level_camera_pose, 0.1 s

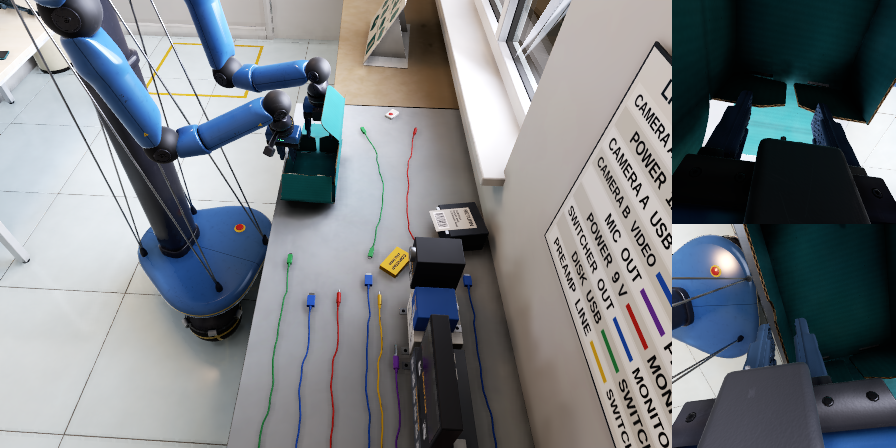R -139 876 1042, 4 97 25, 98 1 -19, 24. L -45 892 1175, 1 100 0, -100 1 9, 63. Base. Camera 1720, 1 75 66, 100 -1 0
R465719511504597525598501481024 L489723544501600500400501509063 B500500500

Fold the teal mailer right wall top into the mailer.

R467710500511593536589507455024 L488726544500600500400500509064
